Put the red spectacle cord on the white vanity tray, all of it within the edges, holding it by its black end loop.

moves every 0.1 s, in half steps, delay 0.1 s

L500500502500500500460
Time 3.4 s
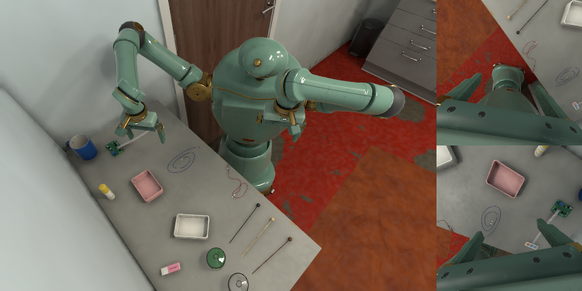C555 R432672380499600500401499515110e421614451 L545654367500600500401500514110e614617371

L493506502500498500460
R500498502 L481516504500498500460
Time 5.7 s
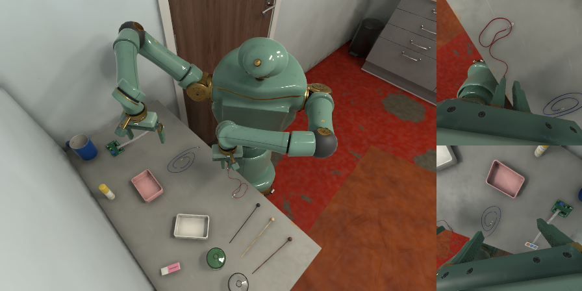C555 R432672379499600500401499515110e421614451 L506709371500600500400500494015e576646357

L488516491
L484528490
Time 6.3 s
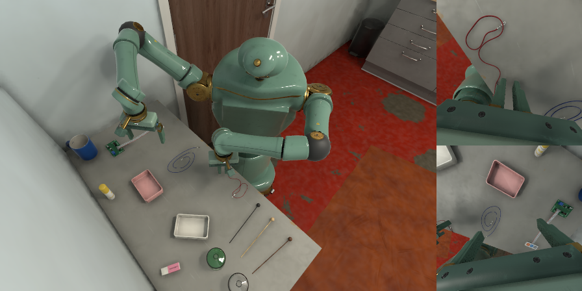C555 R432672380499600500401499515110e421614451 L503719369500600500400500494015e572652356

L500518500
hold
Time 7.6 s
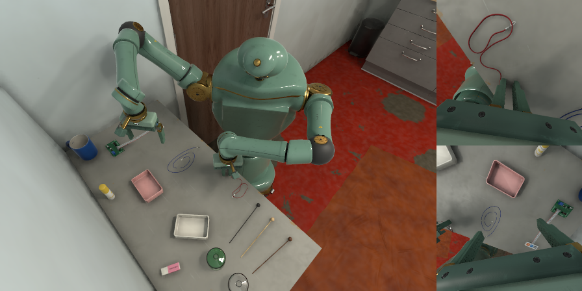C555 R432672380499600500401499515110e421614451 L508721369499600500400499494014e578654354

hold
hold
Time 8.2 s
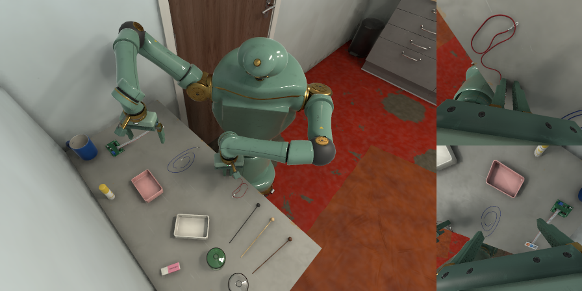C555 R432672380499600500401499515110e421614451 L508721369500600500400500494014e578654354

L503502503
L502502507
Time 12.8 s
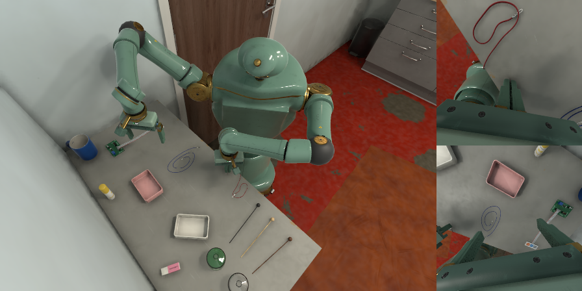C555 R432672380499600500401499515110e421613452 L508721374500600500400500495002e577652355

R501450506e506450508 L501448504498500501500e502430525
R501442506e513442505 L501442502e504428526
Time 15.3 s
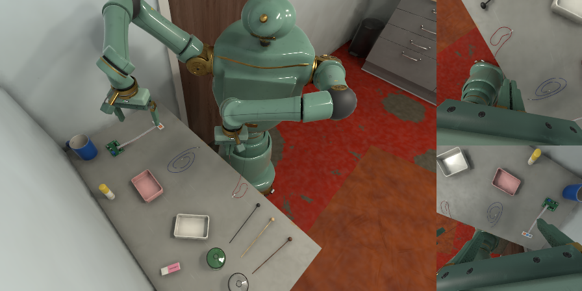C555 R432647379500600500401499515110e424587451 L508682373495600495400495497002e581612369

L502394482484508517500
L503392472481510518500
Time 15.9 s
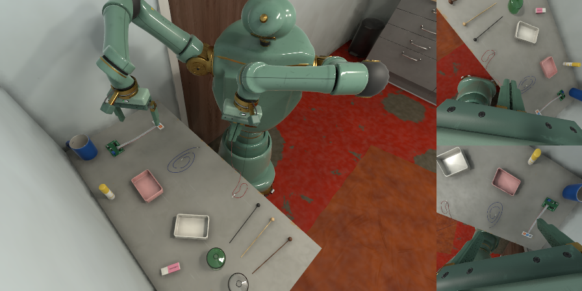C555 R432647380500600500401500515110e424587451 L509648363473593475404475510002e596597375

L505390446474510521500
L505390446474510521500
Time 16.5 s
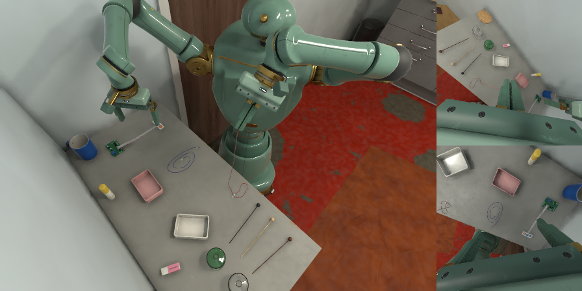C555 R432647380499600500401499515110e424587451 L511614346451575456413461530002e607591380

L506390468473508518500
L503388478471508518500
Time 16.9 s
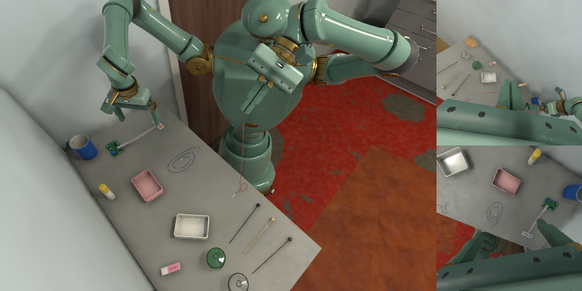C555 R432647379499600500401499515110e424587451 L512591341440559445420458543002e609588383

L495392497471506518500
L487396493471506518500
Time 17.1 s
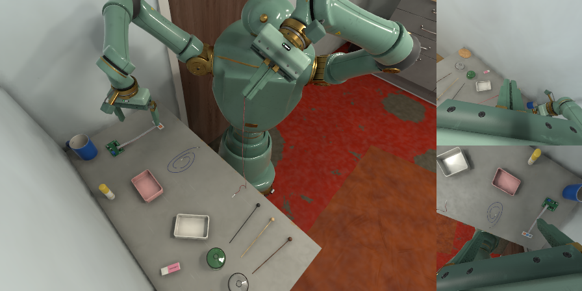C555 R432647380499600500401499515110e424587451 L511580341435549441424458549002e609586385

L477404486471504518500
L468414480471504518500
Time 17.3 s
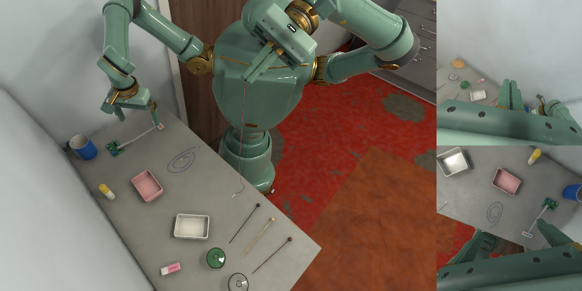C555 R432647380499600500401499515110e424587451 L509569339432538438427459555002e607585386

L461422474471504518500
L456430469469502517500
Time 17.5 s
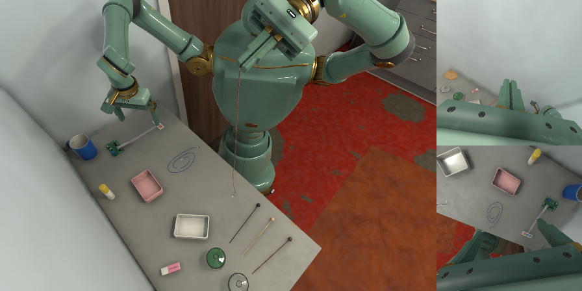C555 R432647380499600500401499515110e424587451 L505561336429528436430460560002e603585386

L451438465469502517500
L449448465469502517500
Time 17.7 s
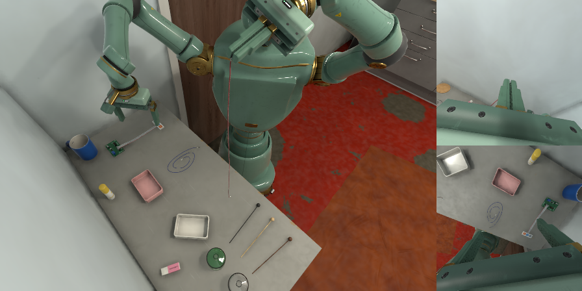C555 R432647380499600500401499515110e424587451 L501554333427517434433463564002e598585385

L449458465469502519500
L449468465469500519500
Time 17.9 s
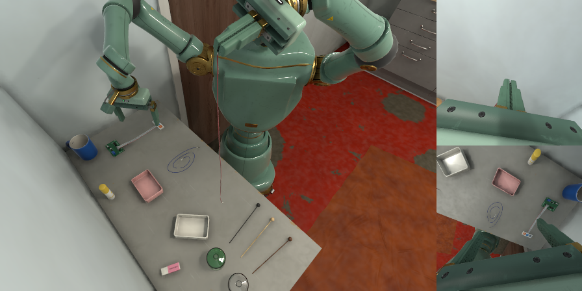C555 R432647380499600500401499515110e424587451 L495550329426505433435467569002e593587384

L449476465471500518500
L449486463471500516500
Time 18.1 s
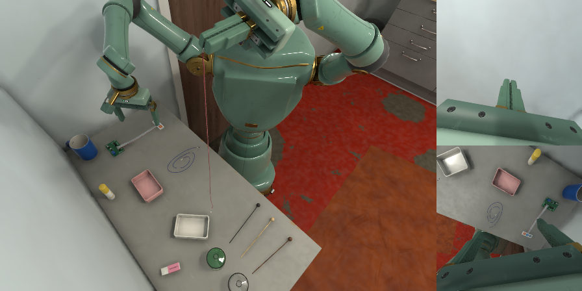C555 R432647379499600500401499515110e424587451 L490547325426494433437470572002e588589383

L451492463471500516500
L453498466476498515500
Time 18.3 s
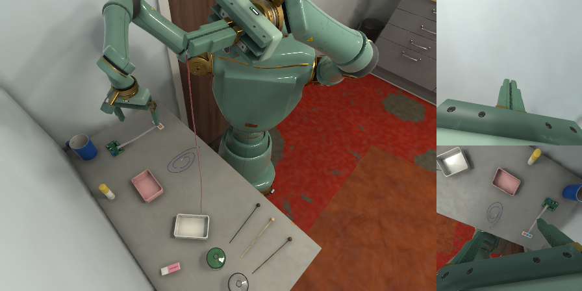C555 R432647380499600500401499515110e424587451 L485546321427483434439474575002e583592381

L456502469478498513500
L462504476481498510500
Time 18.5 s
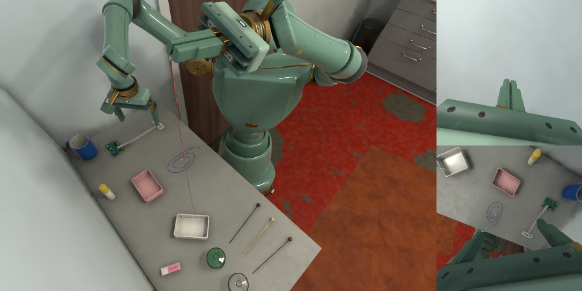C555 R432647379499600500401499515110e424587451 L481546318428475435439478576002e577595380

L471502483486498509500
L482502488490498506500
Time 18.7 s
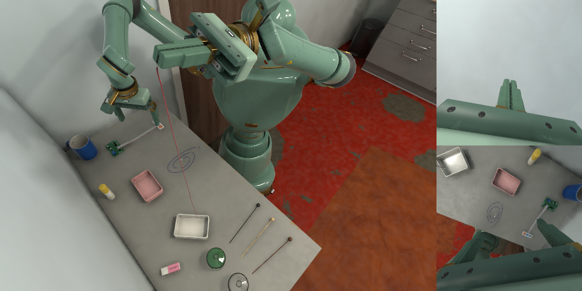C555 R432647379499600500401499515110e424587451 L477546316429469436439480577002e572598380

L489502493495500505500
hold
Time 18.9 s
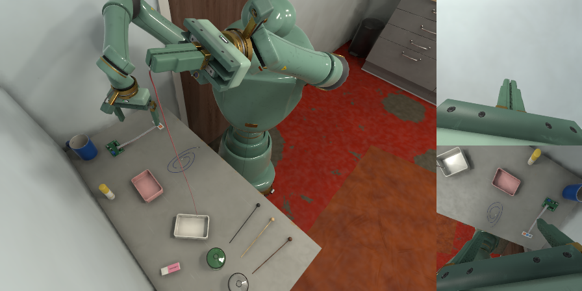C555 R432647380499600500401499515110e424587451 L476546315430467437439481577002e570599380

hold
L500500500
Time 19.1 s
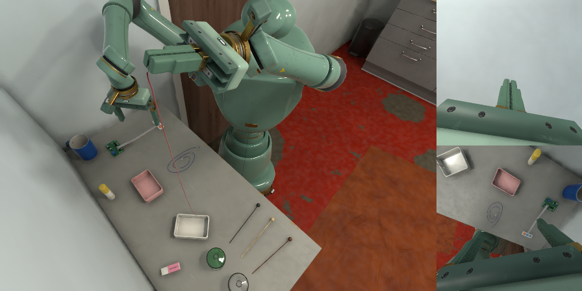C555 R432647379499600500401499515110e424587451 L476546315430466437440481577002e570600380

hold
hold
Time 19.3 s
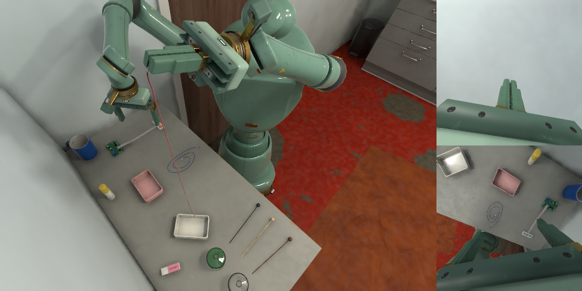C555 R432647380499600500401499515110e424587451 L476546314430466437440481577002e569600380

hold
L501498502
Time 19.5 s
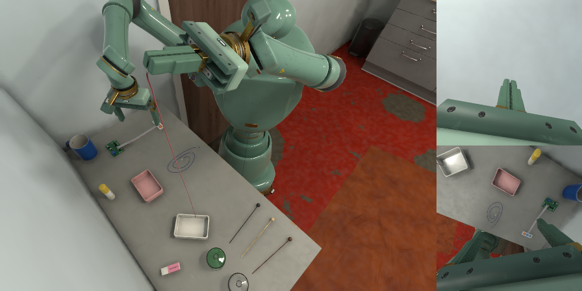C555 R432647379499600500401499515110e424587451 L476546314430466437440481577002e569600380

L501498502498500500500
hold
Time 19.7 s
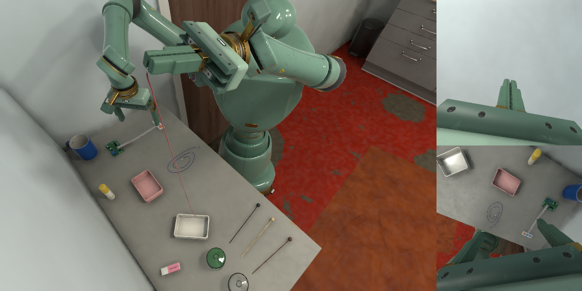C555 R432647380499600500401499515110e424587451 L476546315430466437440481577002e570600380

hold
hold
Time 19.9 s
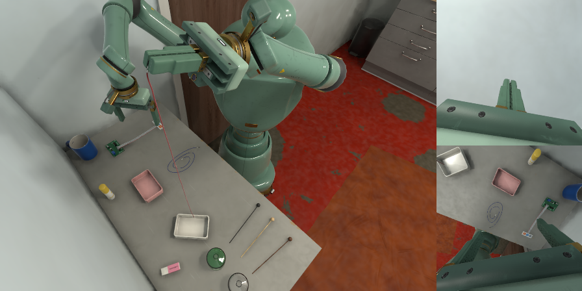C555 R432647379499600500401499515110e424587451 L476546315430466437440481577002e570600380

hold
hold
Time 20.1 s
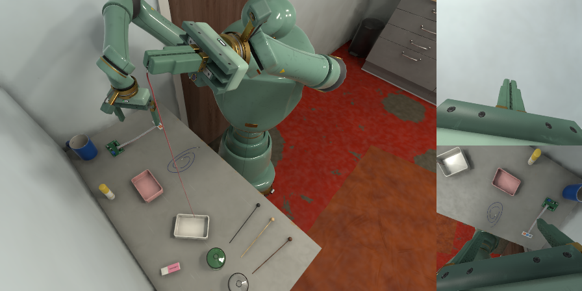C555 R432647380499600500401499515110e424587451 L476546315430466437440481577002e570600380

hold
hold
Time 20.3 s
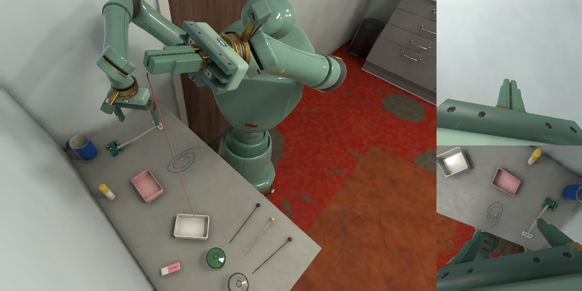C555 R432647380499600500401499515110e424587451 L476546314430466437440481577002e570600380

hold
hold
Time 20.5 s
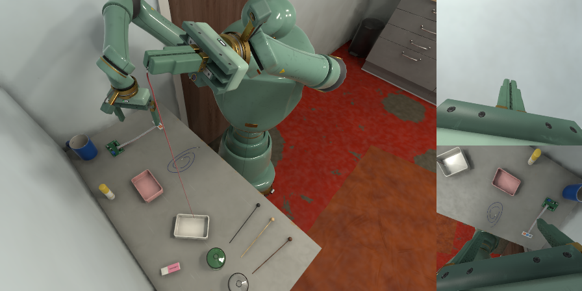C555 R432647380499600500401499515110e424587451 L476546314430466437440481577002e570600380

hold
hold
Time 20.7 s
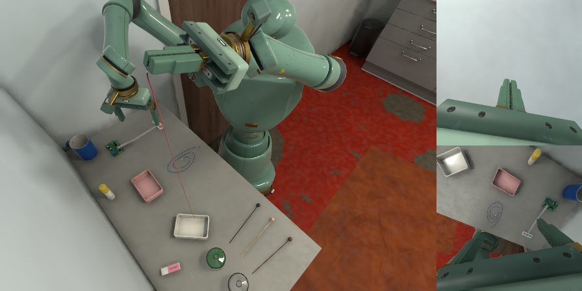C555 R432647380499600500401499515110e424587451 L476546314430466437440481577002e570600380

hold
hold
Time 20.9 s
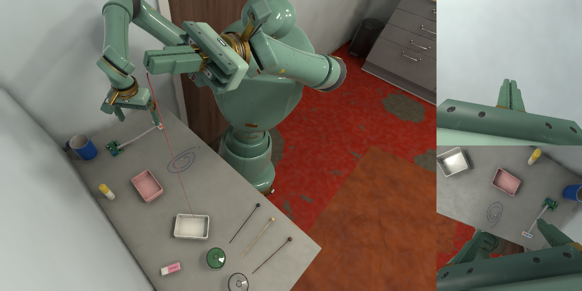C555 R432647380499600500401499515110e424587451 L476546314430466437440481577002e570600380

hold
hold
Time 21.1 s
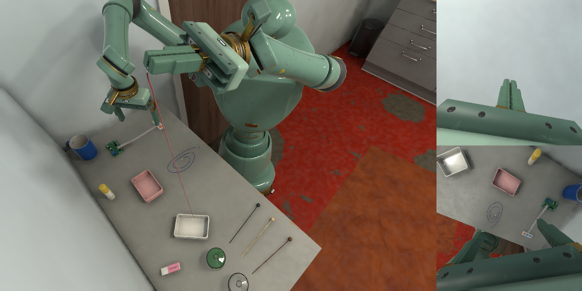C555 R432647380499600500401499515110e424587451 L476546314430466437440481577002e570600380

hold
hold
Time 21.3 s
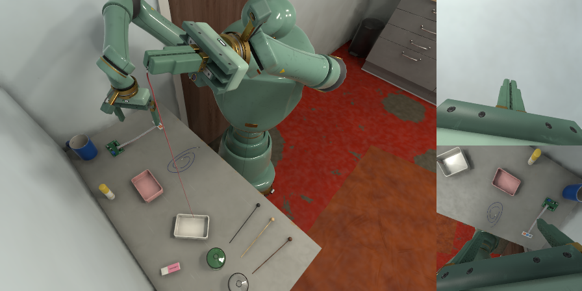C555 R432647380499600500401499515110e424587451 L476546314430466437440481577002e570600380

hold
hold
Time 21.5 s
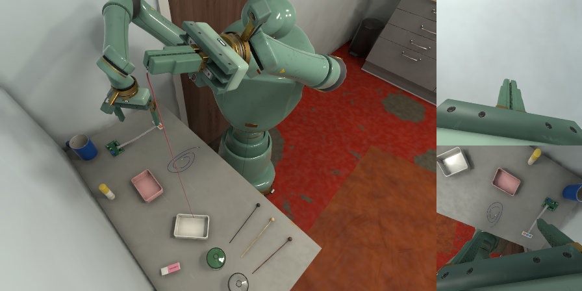C555 R432647380499600500401499515110e424587451 L476546314430466437440481577002e570600380

hold
hold
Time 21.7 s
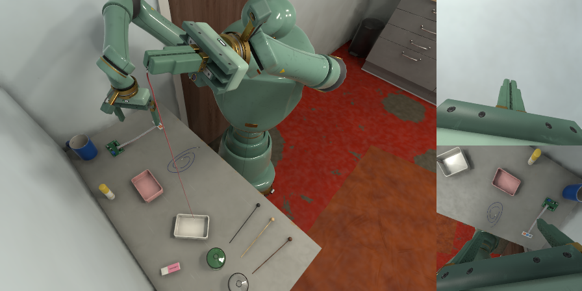C555 R432647380499600500401499515110e424587451 L476546314430466437440481577002e570600380

hold
hold
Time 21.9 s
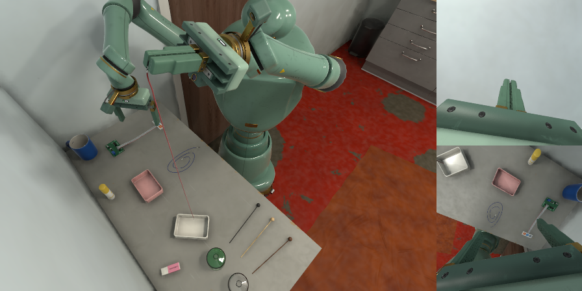C555 R432647380499600500401499515110e424587451 L476546314430466437440481577002e570600380

hold
hold
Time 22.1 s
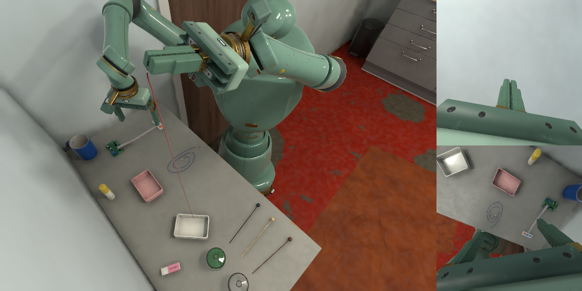C555 R432647380499600500401499515110e424587451 L476546314430466437440481577002e570600380

hold
hold
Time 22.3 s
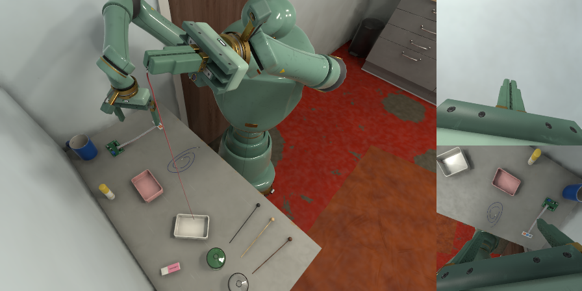C555 R432647380499600500401499515110e424587451 L476546314430466437440481577002e570600380

hold
hold
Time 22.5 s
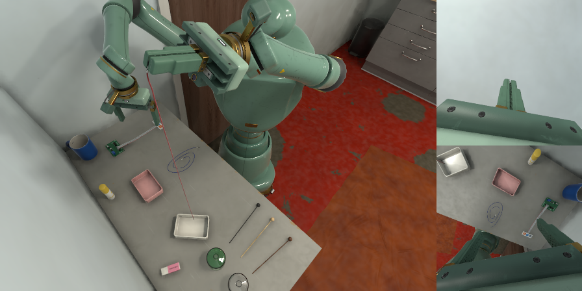C555 R432647380499600500401499515110e424587451 L476546314430466437440481577002e570600380

hold
hold
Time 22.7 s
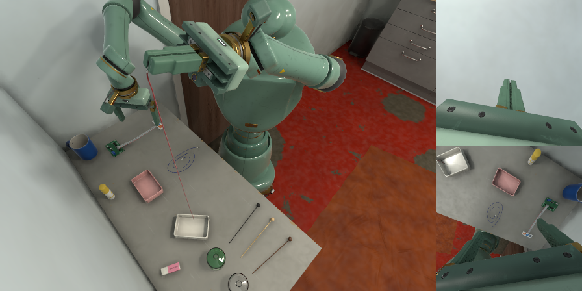C555 R432647380499600500401499515110e424587451 L476546314430466437440481577002e570600380

hold
hold
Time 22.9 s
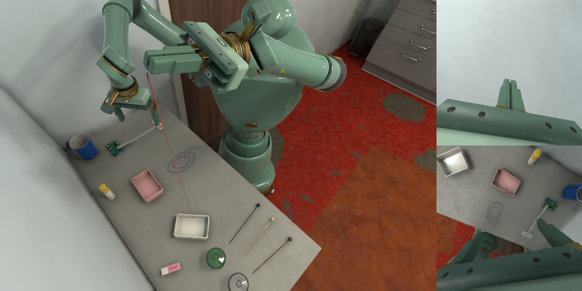C555 R432647380499600500401499515110e424587451 L476546314430466437440481577002e570600380

hold
hold
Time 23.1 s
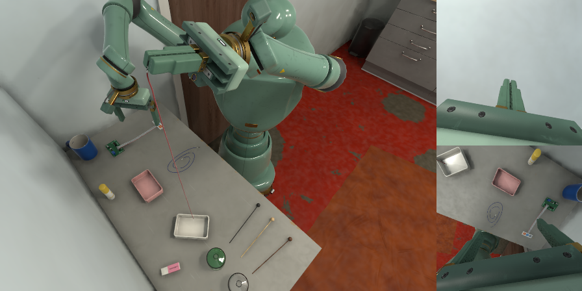C555 R432647380499600500401499515110e424587451 L476546314430466437440481577002e570600380

hold
L500506502
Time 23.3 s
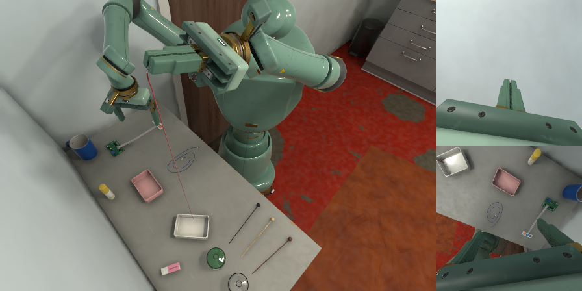C555 R432647380499600500401499515110e424587451 L476546314430466437440481577002e570600380

L500514500502500499500
L502530500505500495500
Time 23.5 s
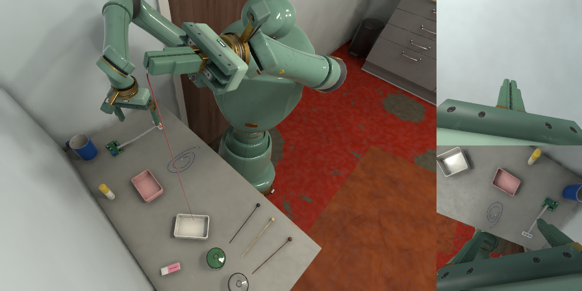C555 R432647380499600500401499515110e424587451 L476548314430466437439481577002e570601379

L502542500506500493500
L500554500508500492500
